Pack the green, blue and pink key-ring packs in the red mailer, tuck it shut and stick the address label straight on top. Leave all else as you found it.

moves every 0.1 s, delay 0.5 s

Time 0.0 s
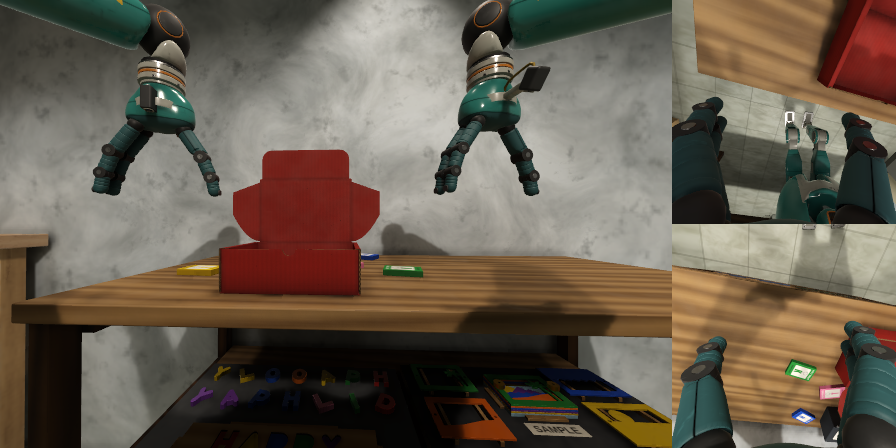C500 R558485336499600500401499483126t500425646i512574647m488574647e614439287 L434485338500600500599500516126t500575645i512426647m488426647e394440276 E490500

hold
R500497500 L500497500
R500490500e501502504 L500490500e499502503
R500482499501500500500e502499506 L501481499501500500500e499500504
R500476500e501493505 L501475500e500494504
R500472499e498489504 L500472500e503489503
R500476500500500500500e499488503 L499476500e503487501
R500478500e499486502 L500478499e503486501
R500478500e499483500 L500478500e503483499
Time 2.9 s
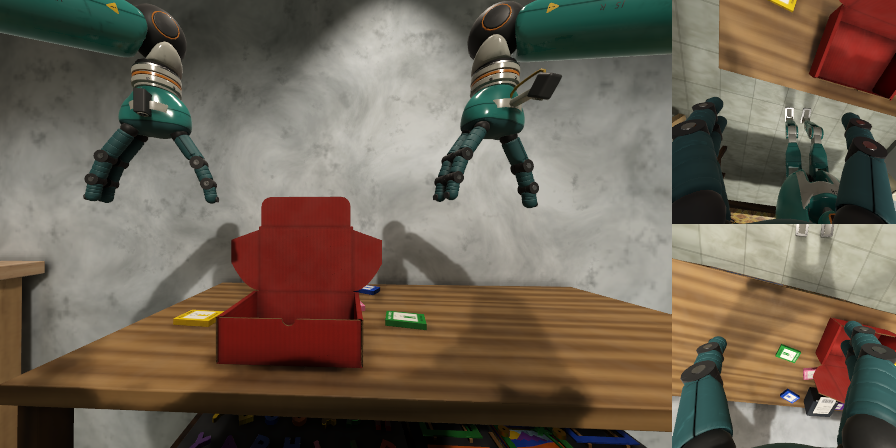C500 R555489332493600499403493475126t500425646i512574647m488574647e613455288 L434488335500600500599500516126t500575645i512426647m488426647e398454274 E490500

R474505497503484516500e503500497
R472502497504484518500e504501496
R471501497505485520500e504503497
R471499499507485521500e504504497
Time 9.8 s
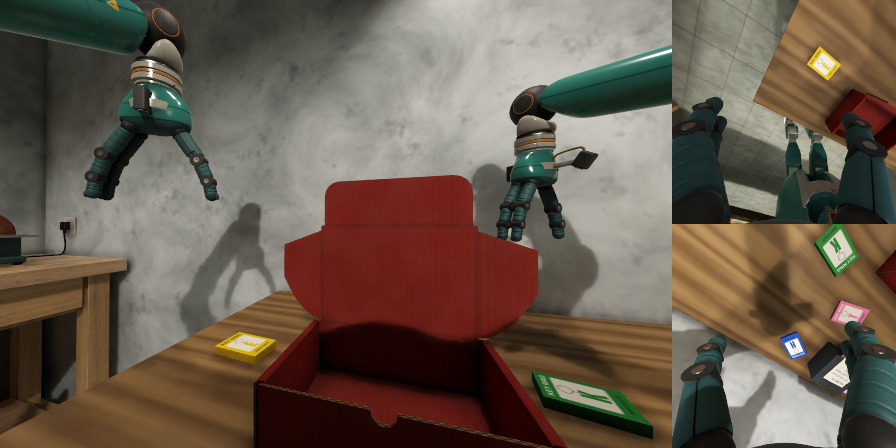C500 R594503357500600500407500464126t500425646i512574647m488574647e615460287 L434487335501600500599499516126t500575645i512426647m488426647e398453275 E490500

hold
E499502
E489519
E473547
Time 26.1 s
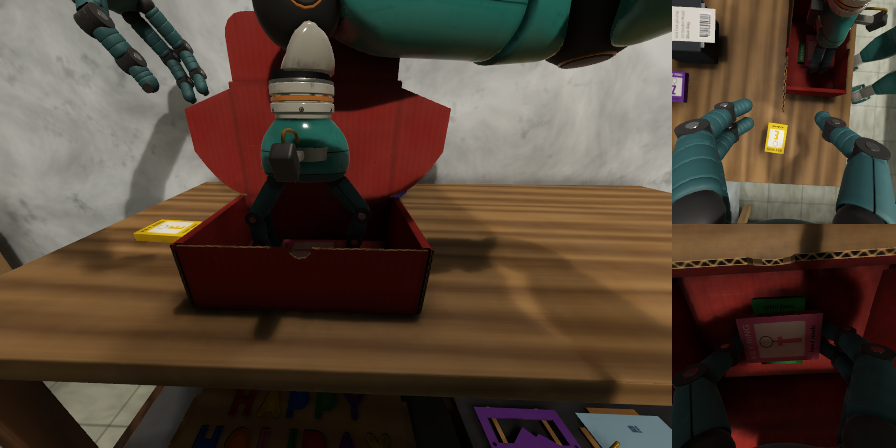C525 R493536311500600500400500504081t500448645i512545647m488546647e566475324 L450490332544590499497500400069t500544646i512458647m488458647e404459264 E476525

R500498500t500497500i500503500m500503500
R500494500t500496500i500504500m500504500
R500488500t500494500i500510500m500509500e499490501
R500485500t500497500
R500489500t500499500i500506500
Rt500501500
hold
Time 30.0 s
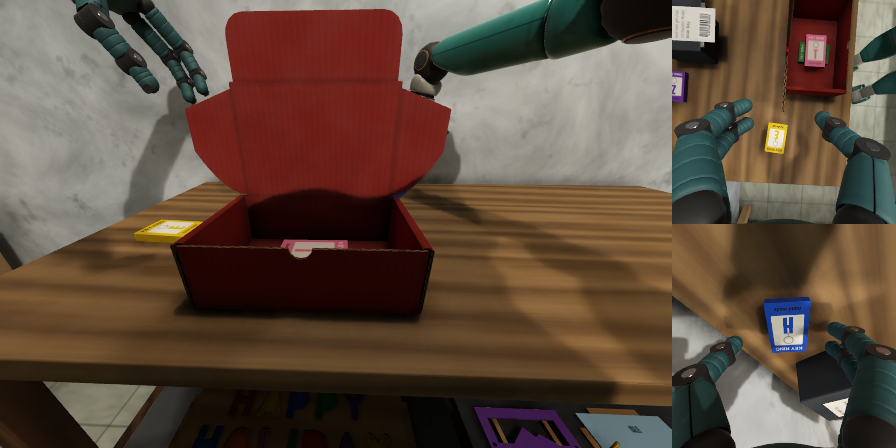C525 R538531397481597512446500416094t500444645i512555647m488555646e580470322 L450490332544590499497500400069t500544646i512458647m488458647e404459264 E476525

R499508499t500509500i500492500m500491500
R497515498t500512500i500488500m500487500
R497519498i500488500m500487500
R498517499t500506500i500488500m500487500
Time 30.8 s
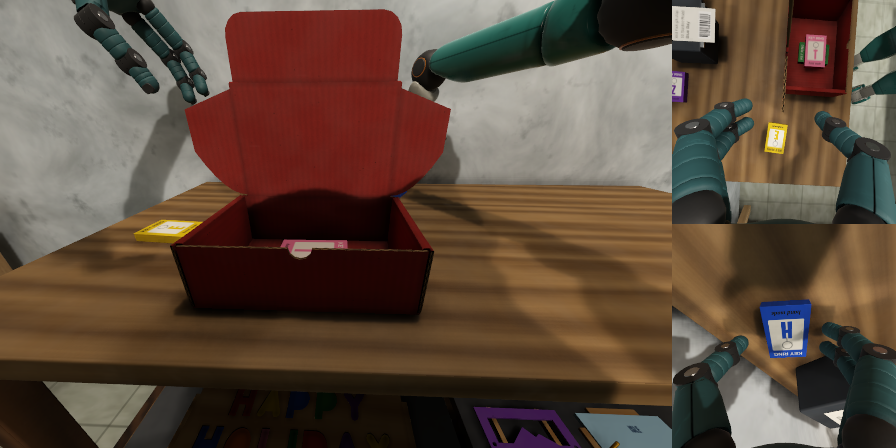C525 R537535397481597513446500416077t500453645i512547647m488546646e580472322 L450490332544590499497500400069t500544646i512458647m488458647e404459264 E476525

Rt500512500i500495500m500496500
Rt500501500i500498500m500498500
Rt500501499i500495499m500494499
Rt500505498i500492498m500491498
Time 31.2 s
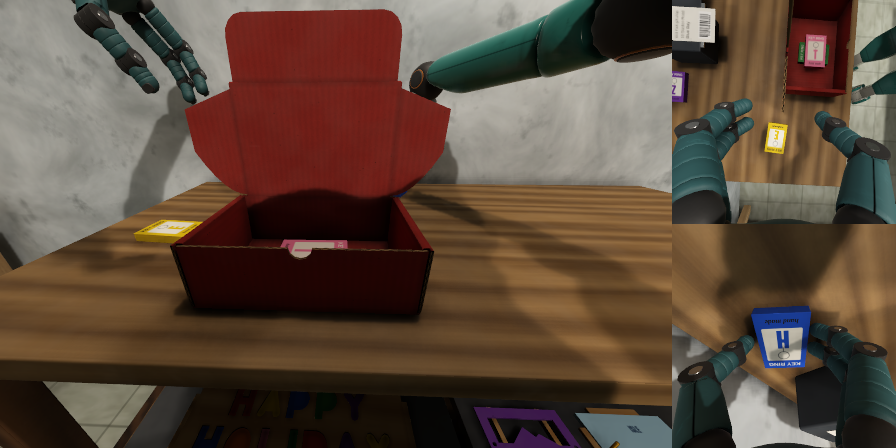C525 R537539397481597513446500416059t500458645i512535647m488533646e579475322 L450490332544590499497500400069t500544646i512458647m488458647e404459264 E476525

Rt500507499
Rt500509499i500492499m500492499
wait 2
R505494491 Lt500492500i500508500m500508500
R509487479499500499500 Lt500488500i500512500m500512500
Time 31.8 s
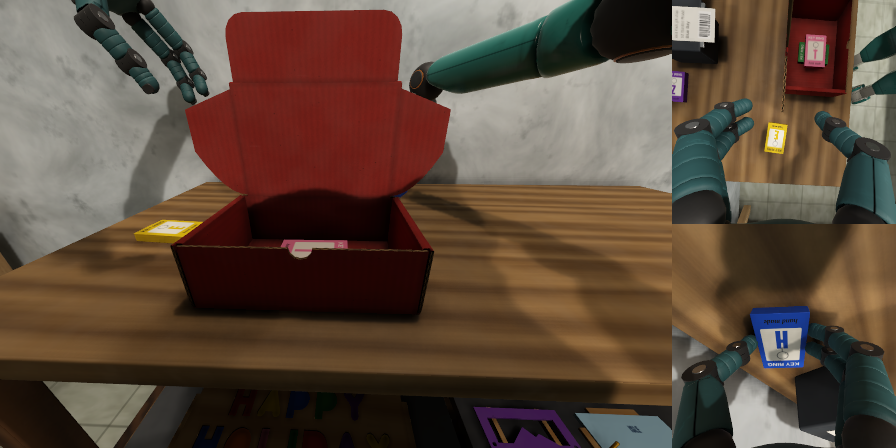C525 R537540397481597513446500416051t500462645i512531646m488531646e579475322 L450490332544590499497500400069t500544646i512458647m488458647e404459264 E476525

R514485465499501499500e543481484 Lt500488500i500512500m500512500
R517488454499502499500e549478478 Li500507500m500507500
R519491446499503499500e549478473 Lt500492498i500506499m500506499
R519492443498503499500e544476470 Lt500498500i500502500m500502500
R518491441497504499500 Lt500493499i500505499m500505499
R515491440497506499500 Lt500483495i500513497m500513497
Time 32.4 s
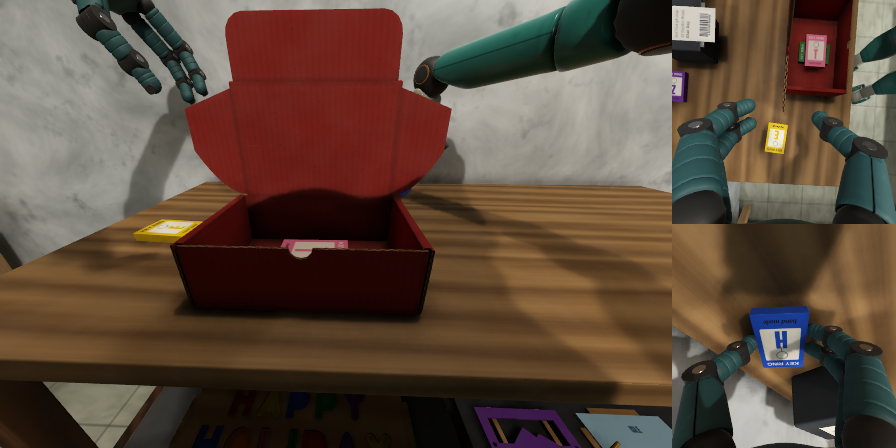C525 R539537392481597512446500416051t500462645i512531646m488530646e586473320 L450490332544590499497500400058t500538646i512463647m488463647e404459264 E476525

R511489440497507498500 Lt500498500i500502500m500502500
R508486440496508498500 Lt500504501i500499501m500499501
R503483441496510498500 Lt500509503
R497481442496513498500
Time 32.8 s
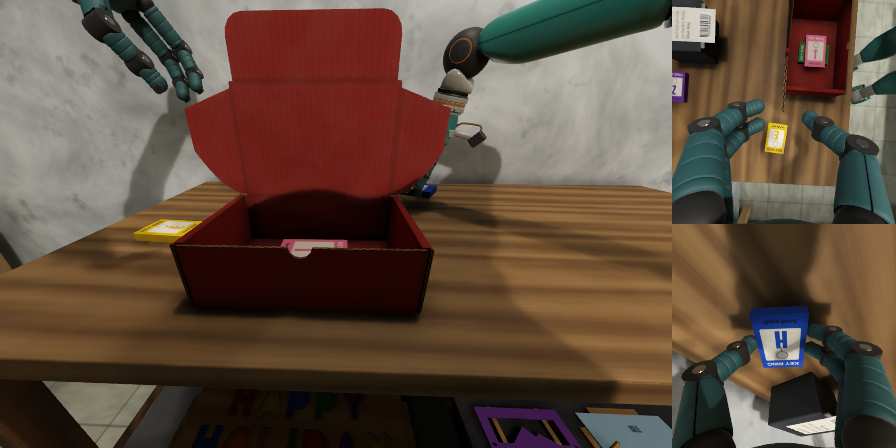C525 R547533370484598512443501418051t500462645i512531646m488530646e606463309 L450489332544590499497500400040t500528645i512471646m488471646e404459264 E476525

R487479444497516497500
R478479448497518497500
R468480458498519498500
R460483467499520498500
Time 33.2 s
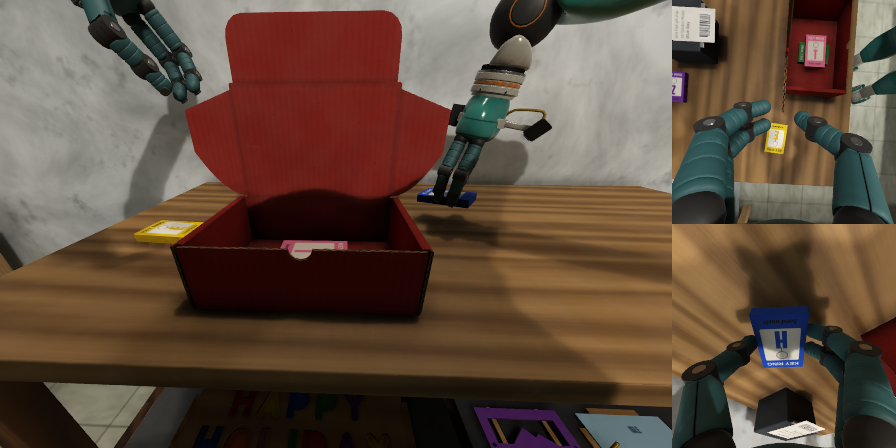C525 R552528344488599510435499424051t500462645i512531646m488530646e618452296 L450490332544590499497500400029t500523644i512476646m488476646e404459264 E476525

R453488476501520499500e458522549
R447493483502521499500e443521553
R442500489503521500500
R439507494504521501500
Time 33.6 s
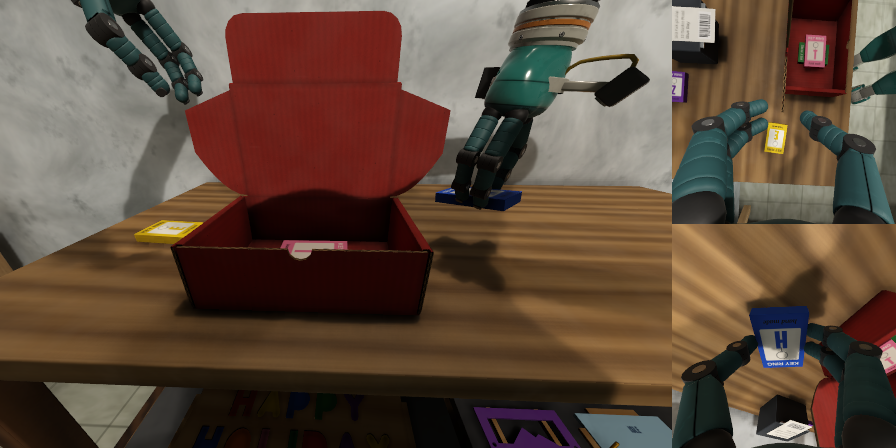C525 R547520320494599508419500441051t500462645i512531646m488530646e620446291 L450490332544590499497500400035t500527645i512475646m488475646e404459264 E476525

R441515498505519502500
R445523500506516503500
R455527502505512503500
R467529502504509502500
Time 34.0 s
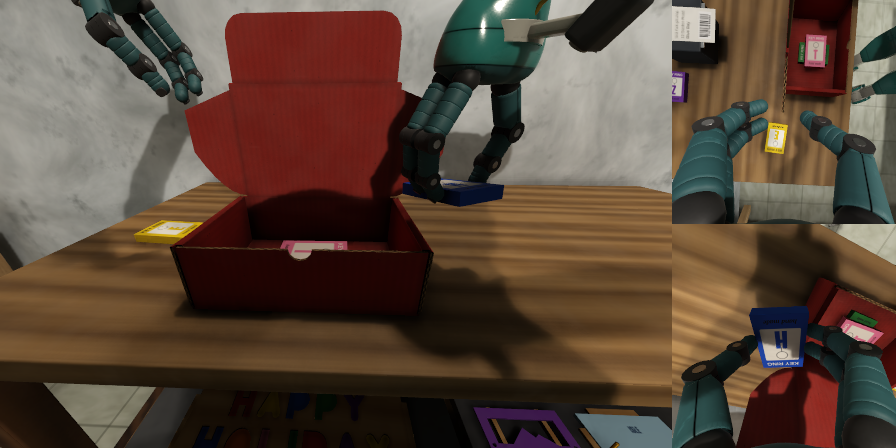C525 R528514308499599511405503467051t500462645i512531646m488530646e603454310 L450490332544590499497500400035t500527645i512474646m488474646e404459264 E476525

R480527501503505502500
R491521500
R497511500500501501500
R499504500
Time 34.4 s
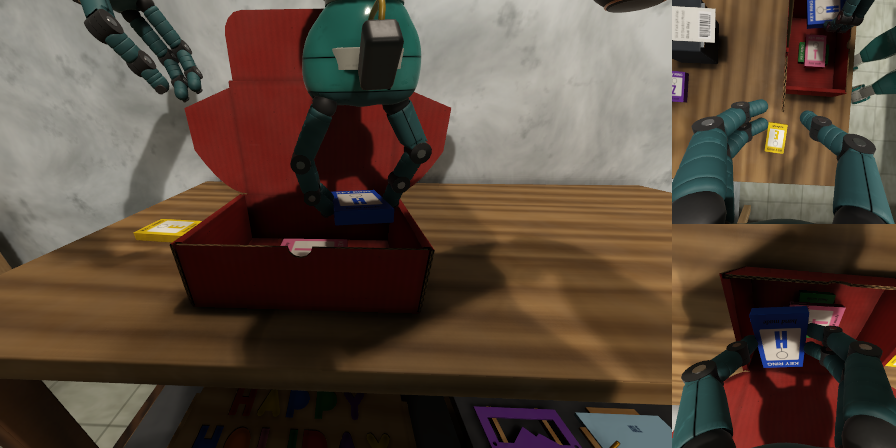C525 R503520307501598518400502495051t500462645i512531646m488530646e572465324 L450489332544590499497500400035t500527645i512474646m488474646e404459264 E476525

hold
hold
R500501500t500507499i500495500m500494499
Rt500503500i500498500m500498500
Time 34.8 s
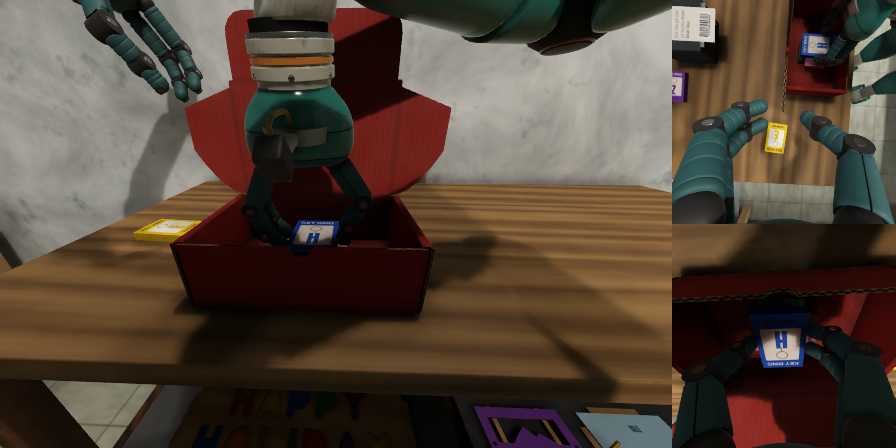C525 R493530308501597522400500504051t500462645i512531646m488530647e561473325 L450489332544590499497500400035t500527645i512474646m488474646e404459264 E476525

R500501500t500499500i500501500m500501500
Rt500498500i500502500m500502500
R501498500t500497500i500503500m500503500
R501495500t500496500i500505500m500504500
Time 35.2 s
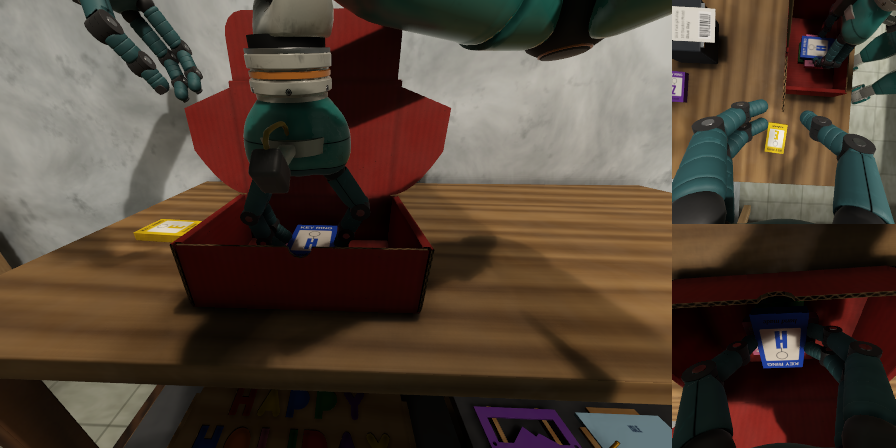C525 R493531308501598522400500505051t500462645i512531646m488530646e561474325 L450489332544590499497500400035t500527645i512474646m488474646e404459264 E476525

R500488500501500500500t500494500i500509500m500510500
R499485500t500497500
R499489500t500499500
Rt500501500
Rm500501500
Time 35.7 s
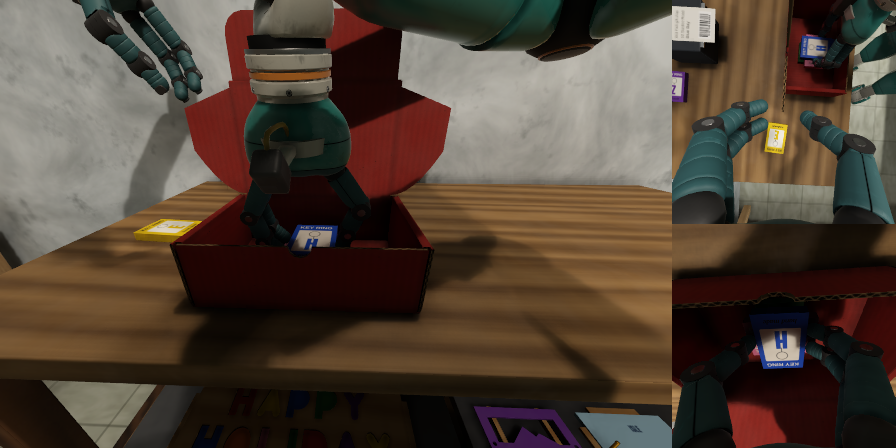C525 R493531308501598522400500504055t500460645i512533647m488532647e561474325 L450489332544590499497500400035t500527645i512474646m488474646e404459264 E476525

Rt500501500
R501498500500499500500t500504500i500496500m500496500
R504488501499497500500t500512500i500488500m500488500
R510475503499493501500t500512500i500488500m500488500e516480499
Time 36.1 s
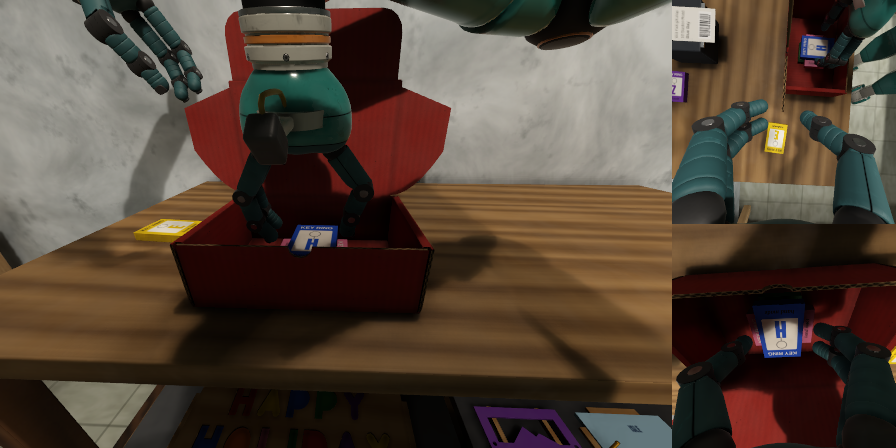C525 R493526308501597523400500504068t500456645i512541647m488541647e560471325 L450489332544590499497500400035t500527645i512474646m488474646e404459264 E476525

R520465505499484502500t500512500i500488500m500488500
R530460506498475502500t500503500i500498500m500498500
R536460506499470502500t500506499i500495499m500495499
R537461506500469502500t500501500i500499500m500499500
R536464507501469502500t500505499i500496499m500496499
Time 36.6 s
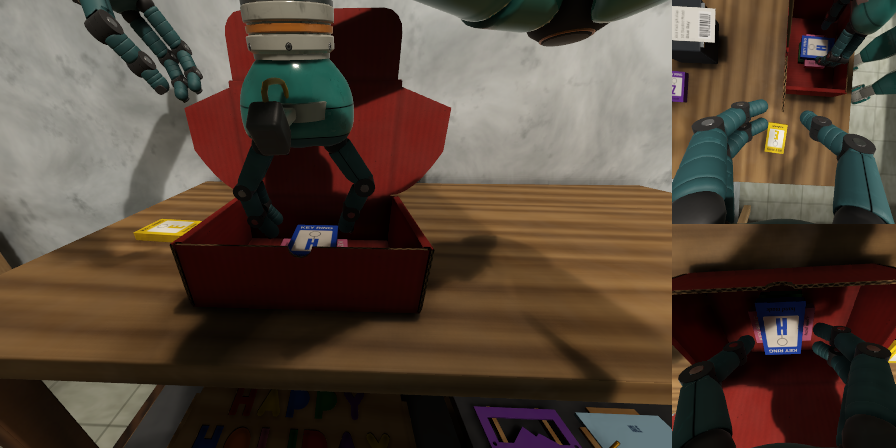C525 R494523308500598522400500501055t500463646i512535647m488536647e564467325 L450489332544590499497500400035t500527645i512474646m488474646e404459264 E476525

R535467508501470503500t500501500i500499500m500498500
R533471509502471503500t500503500i500498500m500498500
R530476510503473504500t500499500i500501500m500501500
R527481513503474504500i500500501m500500501
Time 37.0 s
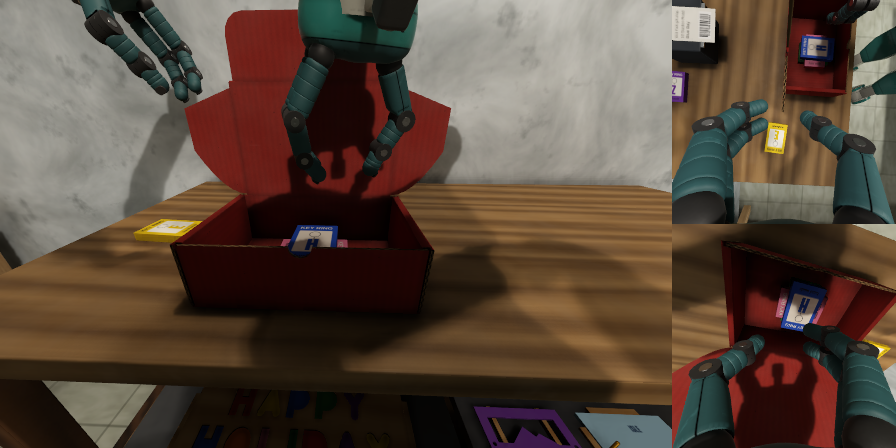C525 R505508310490598519405496470042t500470645i512529647m488529647e581458321 L450489332544590499497500400035t500527645i512474646m488474646e404459264 E476525

R525486515504475504500t500499500
R523492517504475504500m500499500
R521496518505475505500
R518501519505477505500
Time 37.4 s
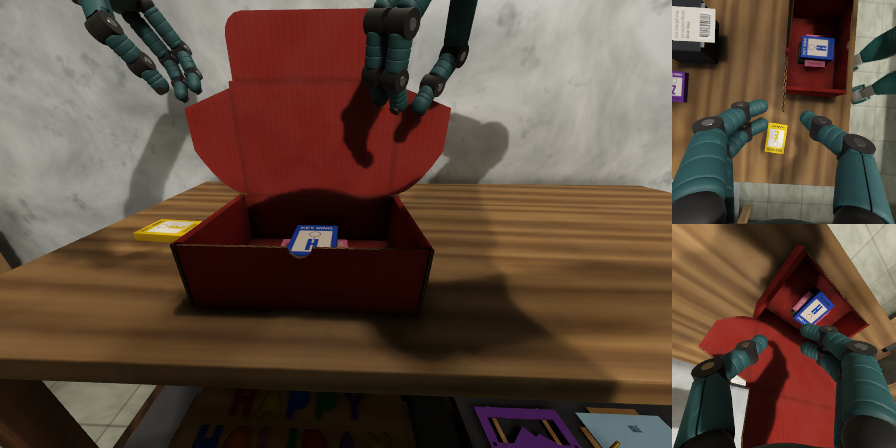C525 R521492314477596514431493428035t500474645i512526646m488526646e611447302 L450489332544590499497500400035t500527645i512474646m488474646e404459264 E476525

R516504519505479505500
R513505517504482504500
R510505514504486503500
R505503508503492502500
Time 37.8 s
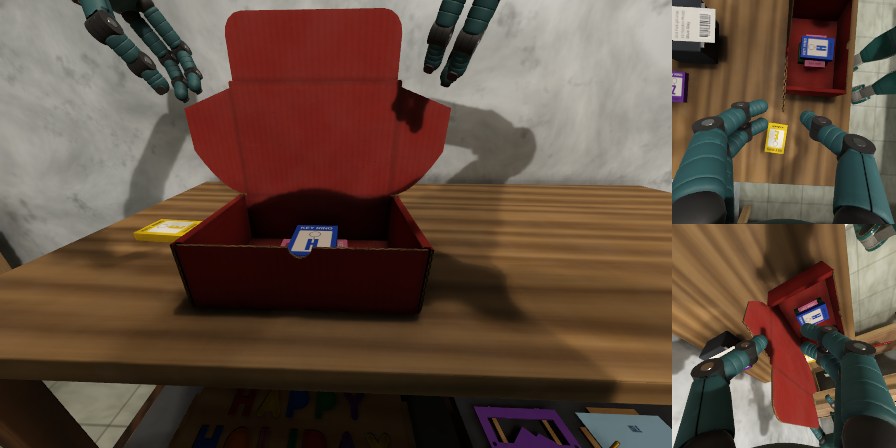C525 R530487319467594509458494409037t500473645i512526647m488526647e620442290 L450489332544590499497500400035t500527645i512474646m488474646e404459264 E476525

hold
hold
hold
hold
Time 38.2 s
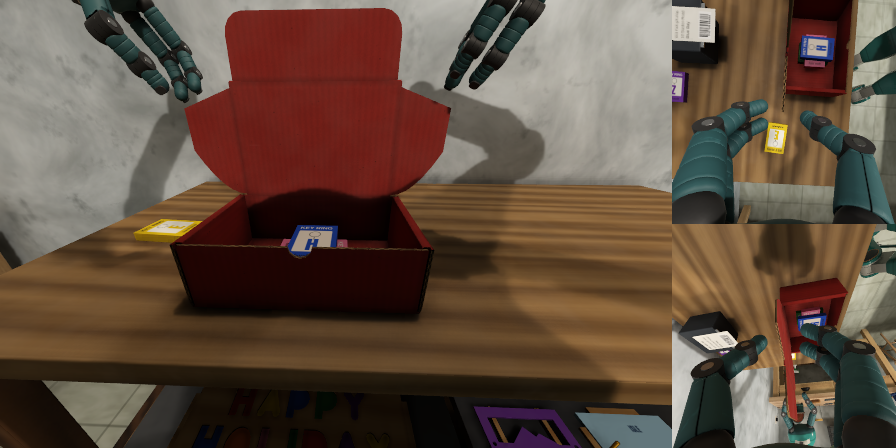C525 R537488327458591503488498401036t500473645i512526647m488525646e623439283 L450489332544590499497500400035t500527645i512474646m488474646e404459264 E476525

hold
R499500501500499500500 L499500500 B499500499
R497500502 L497500500500499500500 B499501497
R496500504500499500500 L495500500 B498502495
R494500506500499500500 L494500501500498500500 B497503492
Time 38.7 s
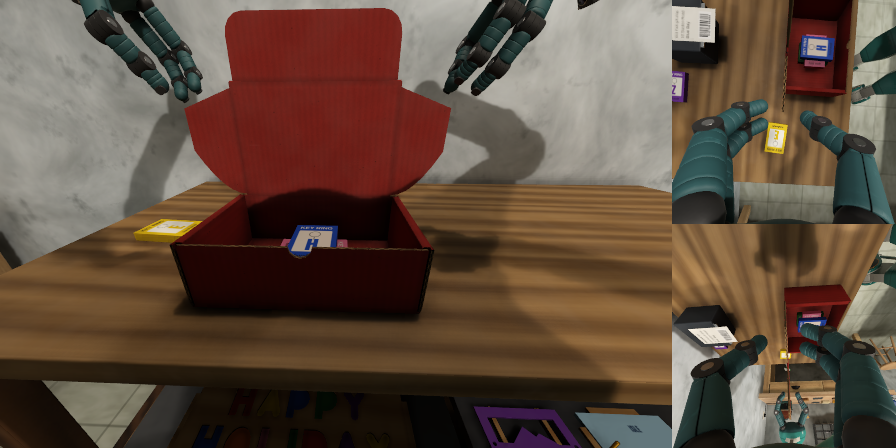C525 R538488329456590502495500400036t500473645i512526647m488525646e623439282 L450489332544590499497500400035t500527645i512474646m488474646e404459264 E476525

R493500507500498500500 L493500501500498500500 B496504490
R491500508500497500500 L492499500500498500500 B495505488
R490500509500497500500 L490500500500497500500 B494505487
R488500510500497500500 L488500501500497500500 B494505485
R487500511500497500500 L487500501500497500500 B493506483
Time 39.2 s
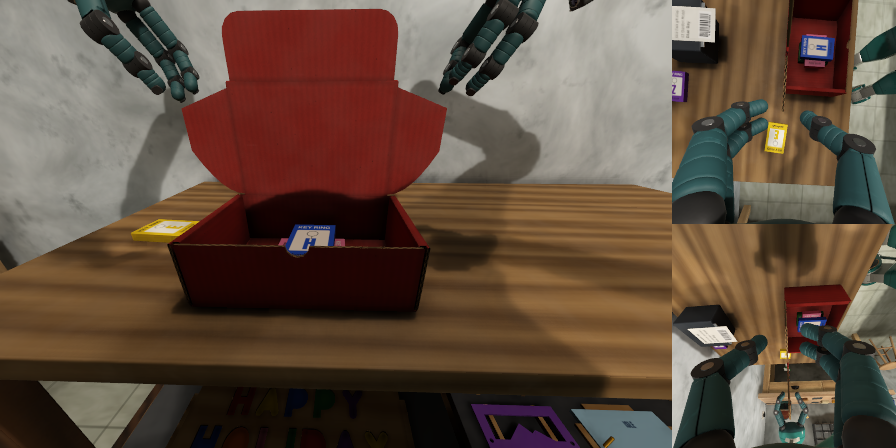C525 R537488330456590502497500400036t500473645i512526647m488525646e622440285 L449489332544590499499500400035t500527645i512474646m488474646e403459263 E476525

R485500513500497500500 L486500501500496500500 B493507481
R484500513500496500500e485509520 L485500500500496500500 B492508480
R483500513500496500500 L484500500500496500500 B492508479
R483500514500496500500 L483500500500495500500 B491508478
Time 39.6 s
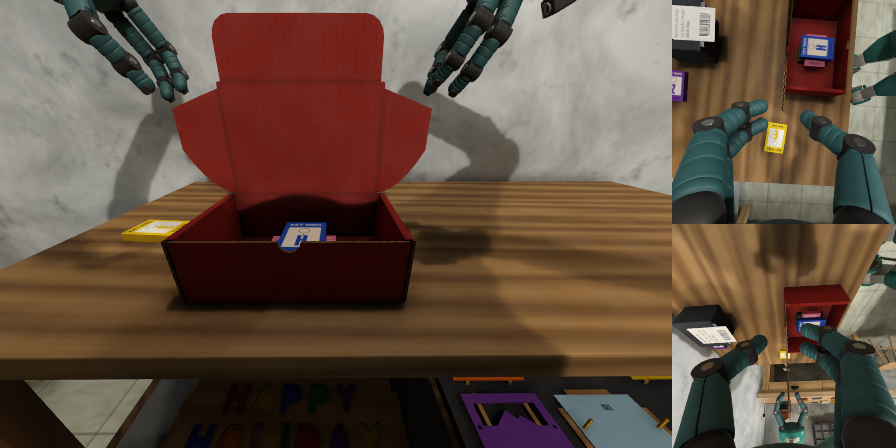C525 R533488334456590500501500400036t500473645i512526647m488525646e620444291 L445489332544590501503500400035t500527645i512474646m488474646e402459262 E476525

R482501514500496500500 L483500500500495500500 B491508477
R481500514501495500500 L483500499500496500500 B491509477
R480500514501495500500 L482500499500496500500 B490509476
R479500514500495500500 L482500499500495500500 B490509476
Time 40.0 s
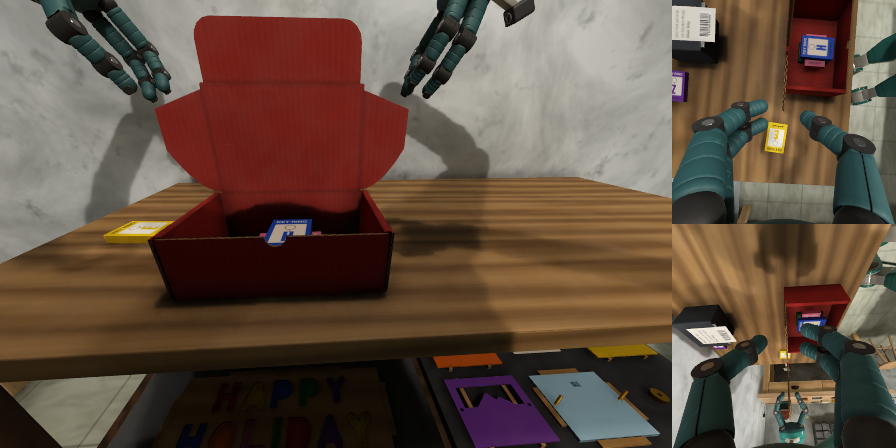C525 R527489339456590497507500400036t500473645i512526647m488525646e614449300 L439489333544590503508500400035t500527645i512474646m488474646e400459260 E476525

R480500512500495500500 L483500498500495500500 B491509477
R480500512500496500500 L483500498500495500500 B491509477
R479501513500496500500 L483501498500495500500 B491509477
R480500512501496500500 L484500498500496500500 B491508477
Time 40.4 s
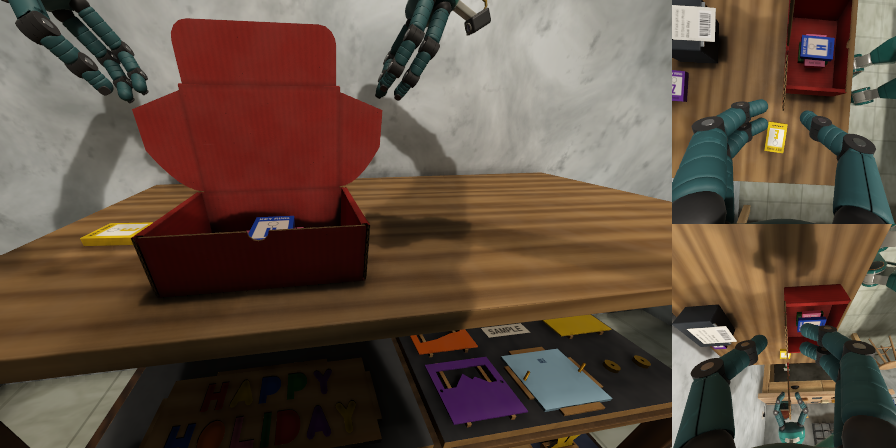C525 R517489346456590494515500401036t500473645i512526647m488525646e603454310 L430490332543590507516500401035t500527645i512474646m488474646e396459258 E476525

R482500510501496500500 L485500498500496500500 B491508478
R483500510500496500500e480499508 L485500498500496500500 B492508480
R483500509500496500500 L485500497500496500500 B492507481
R483500508500497500500 L486500497500496500500 B493506482
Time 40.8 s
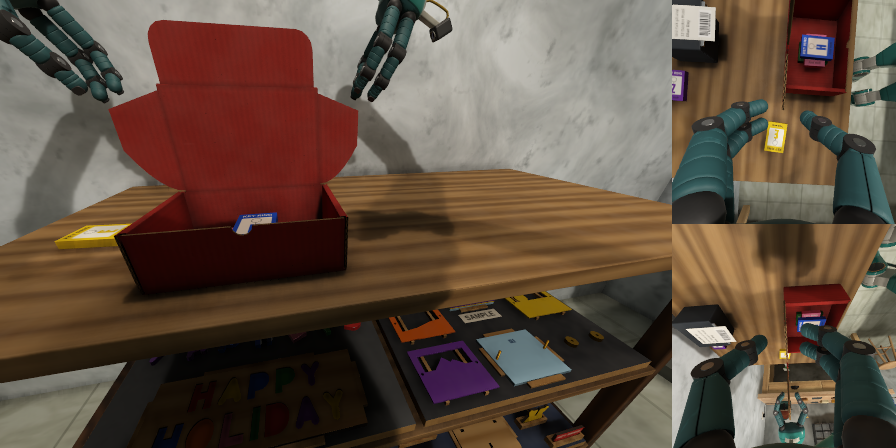C525 R510489351457590490521499402036t500473645i512526647m488525646e595456316 L424490332543590510522500403035t500527645i512474646m488474646e393459255 E476525

R486500507500497500500 L489499497500497500500 B494506484
R488500506500497500500 L491500498500497500500 B494506486
R488500505500498500500 L491501498 B495505487
R490500504501498500500 L492500498500498500500 B496504489
